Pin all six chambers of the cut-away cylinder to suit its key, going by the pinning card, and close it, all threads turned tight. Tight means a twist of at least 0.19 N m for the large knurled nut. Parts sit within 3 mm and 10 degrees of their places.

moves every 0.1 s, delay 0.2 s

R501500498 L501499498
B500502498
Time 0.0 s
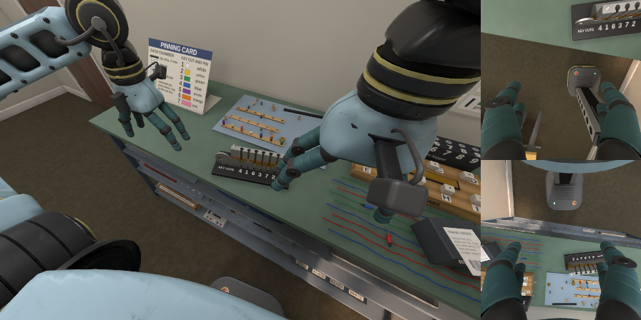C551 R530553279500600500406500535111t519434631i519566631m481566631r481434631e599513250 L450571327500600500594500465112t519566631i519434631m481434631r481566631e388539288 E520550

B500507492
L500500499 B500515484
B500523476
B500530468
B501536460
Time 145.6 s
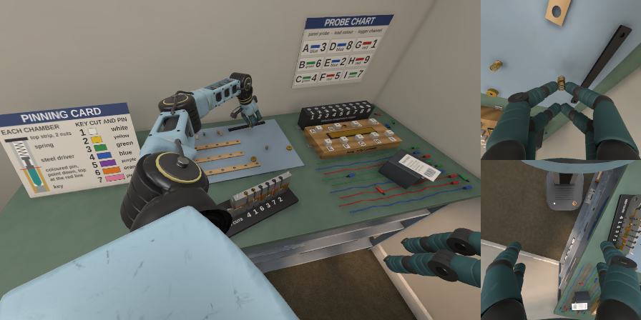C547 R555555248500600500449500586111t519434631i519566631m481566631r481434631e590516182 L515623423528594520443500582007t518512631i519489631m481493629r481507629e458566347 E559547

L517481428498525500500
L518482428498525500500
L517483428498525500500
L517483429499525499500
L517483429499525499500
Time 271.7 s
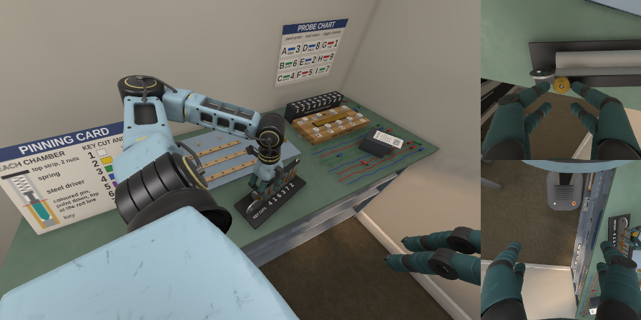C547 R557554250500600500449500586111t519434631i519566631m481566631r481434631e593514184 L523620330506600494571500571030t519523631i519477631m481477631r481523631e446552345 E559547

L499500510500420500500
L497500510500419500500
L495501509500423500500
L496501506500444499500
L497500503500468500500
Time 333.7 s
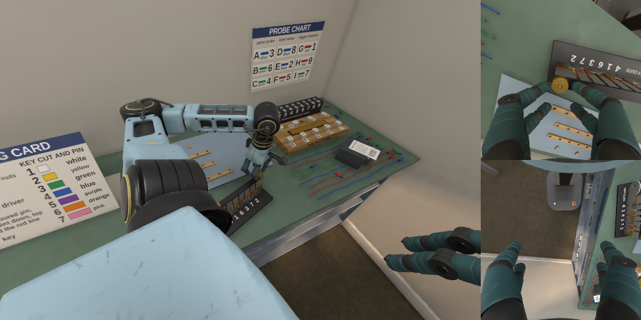C547 R557553250500600500448500586111t519434631i519566631m481566631r481434631e593513185 L514619348493600504448500415031t518524631i519476631m481477631r481523631e442564342 E559547

L500499488500423501500e500499501
L502499488500423501500e501499501
L505499489500423500500e501502500
L507499490500424500500
L509499492500424500500
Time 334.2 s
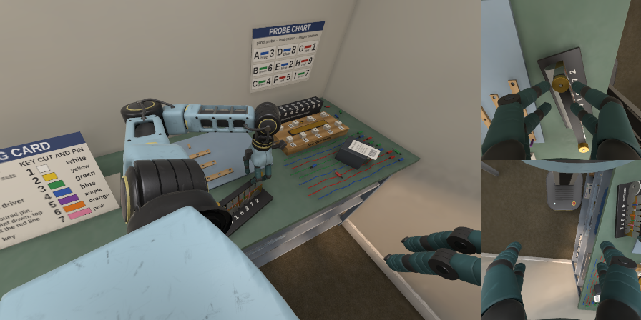C547 R557553251500600500448500586111t519434631i519566631m481566631r481434631e592513185 L514619343492600496549500413031t518524631i519476631m481477631r481523631e442564342 E559547

L510499494500424500500
L510500496500423500500
L510499499500423499500
L510499501500423499500
L510499503500423499500
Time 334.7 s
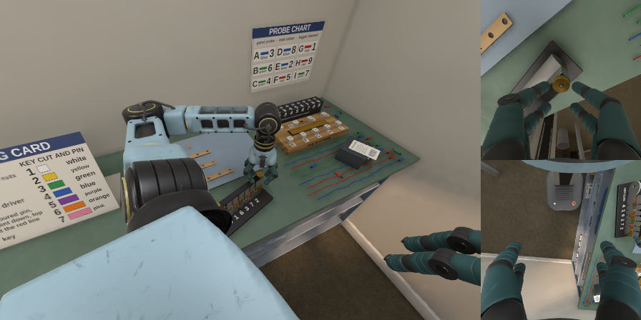C547 R557553250500600500448500586111t519434631i519566631m481566631r481434631e592513185 L518619341498600492599501488031t518524631i519476631m481477631r481523631e442565342 E559547

L509499505500424500500e501503500
L507500506499424500500e501502500
L505499508500424500500
L503500509500423500500
L501500510500423500500
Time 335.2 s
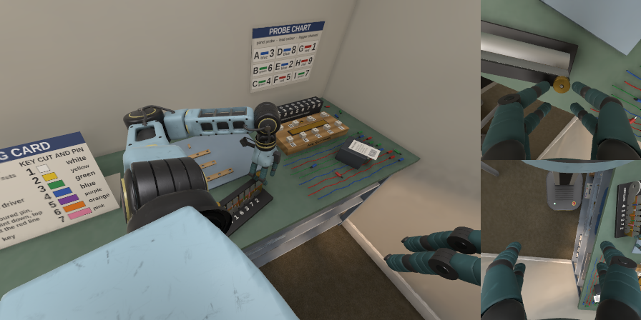C547 R557553250500600500448500586111t519434631i519566631m481566631r481434631e593513185 L522619343506600495560500580031t518524631i519476631m481477631r481523631e442568341 E559547

L499501508500436500500
L499500505500458500500
hold
hold
hold
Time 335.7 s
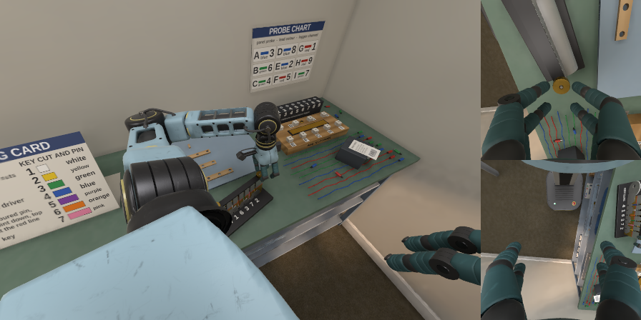C547 R557552251500600500448500586111t519434631i519566631m481566631r481434631e592513185 L523619347508600502468500595031t518524631i519476631m481477631r481523631e442570340 E559547

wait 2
Lt500495500i500506500m500505500r500495500
hold
Lt500495500i500506500m500505500
Lt500494500i500506500m500505500r500495500
Lt500499500i500501500m500505500
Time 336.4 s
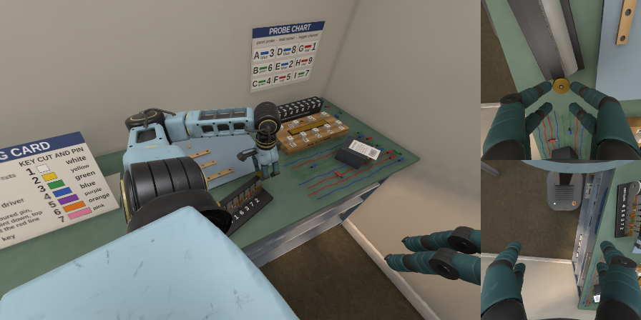C547 R557552250500600500448500586111t519434631i519566631m481566631r481434631e592513185 L523619347508600503464500593024t518520631i519480631m481480631r481520631e442570340 E559547

Lt500500499m500505500r500495500
Lm500505500r500495500
Li500501499m500505500r500495500
Lm500505500r500495500
Lm500505500r500495500
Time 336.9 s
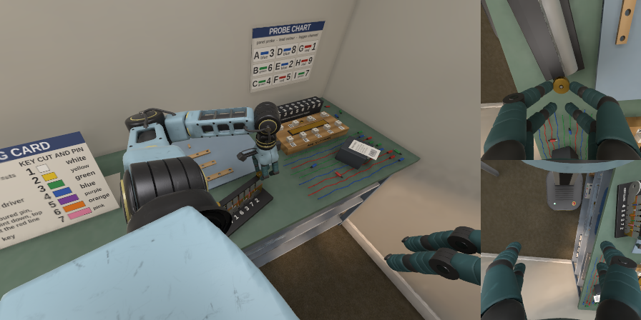C547 R557552250500600500448500586111t519434631i519566631m481566631r481434631e592513185 L523619347508600502465500594022t518520631i519481632m481487631r481514631e442570340 E559547

Lm500505500r500495500
Lm500505500r500495500
Lt500496499i500507498m500506498r500495498
Lt500487495i500521491m500518489r500482490
Lt500479491i500532483m500529480r500471480
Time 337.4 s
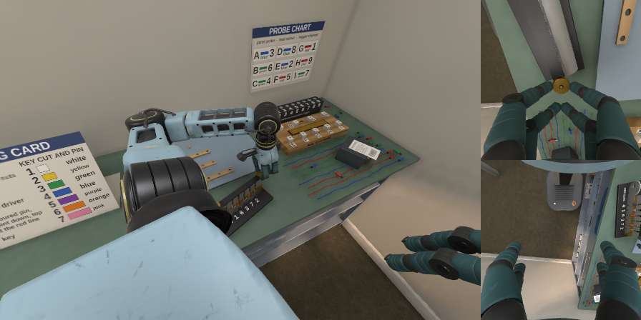C547 R557552250500600500448500586111t519434631i519566631m481566631r481434631e592513185 L523619347508600503465500594022t518520631i519481631m481493631r481508631e442570340 E559547

Lt500477489i500535480m500531477r500469477
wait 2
L499499497500506500500
L500499496501518500500
L500499493501535500500
L499499490500554500500
L498499489500567500500
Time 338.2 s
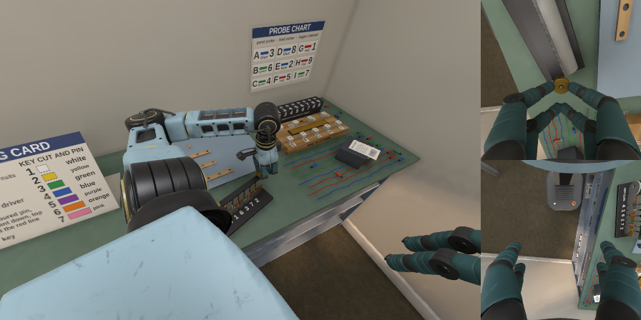C547 R557552250500600500448500586111t519434631i519566631m481566631r481434631e592513184 L523619347508600502474500597017t518517630i519484631m481496630r481505630e442570340 E559547

L496500488500574500500
L494501489500577499500
L492503490499578499500t500484493i500526484m500530478r500471479
L491503492499579500500m500531477r500470478
L489503494499579500500
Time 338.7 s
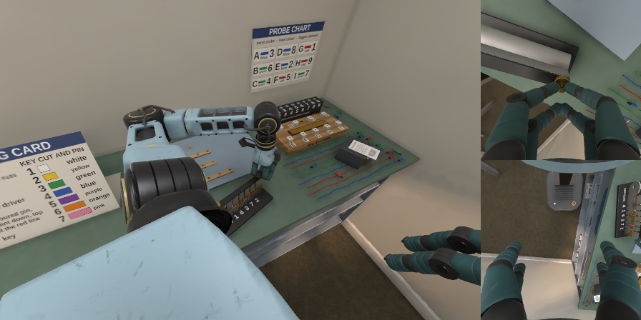C547 R557552251500600500448500586111t519434631i519566631m481566631r481434631e593513185 L522618343507600495562500579006t518512628i519490628m481496630r481505630e442568341 E559547

L489503496500579500500
L488504498499579500500
L488504500499579500500
L489504502499579501500
L490504504500579501500e501491502
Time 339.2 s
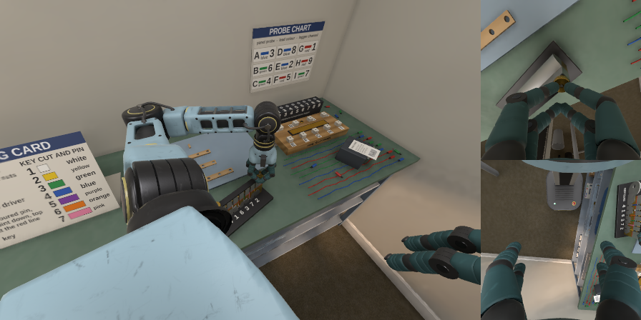C547 R557552251500600500448500586111t519434631i519566631m481566631r481434631e593513185 L518618342499600492598500482006t518512628i519490628m481496630r481505630e442566342 E559547

L492504506500579501500e501491502
L493504507499575501500e499494501
L495504507499568501500e500495501
L497504506499558501500
L498504505500550501500
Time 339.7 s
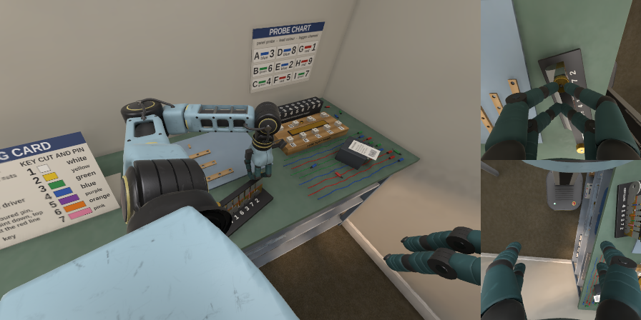C547 R557553251500600500448500586111t519434631i519566631m481566631r481434631e593513185 L515619345493600498533500405007t518512628i519489629m481496630r481505630e442564342 E559547

L499504504500542501500
L499504503500536501500
L500504503500531501500
L500504502500528501500
L500504501500523501500
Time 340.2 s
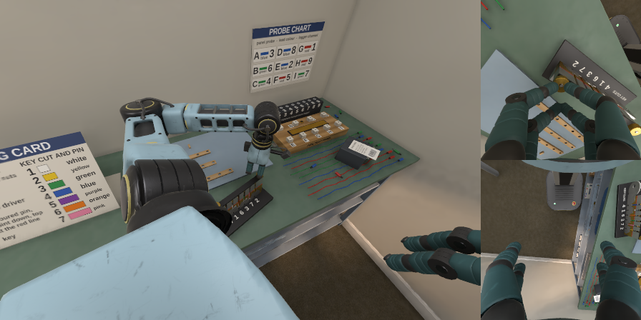C547 R557553251500600500448500586111t519434631i519566631m481566631r481434631e593513185 L514618347493600503470501405007t519512628i519489629m481496630r481505630e442563342 E559547

L499504500
hold
hold
hold
hold
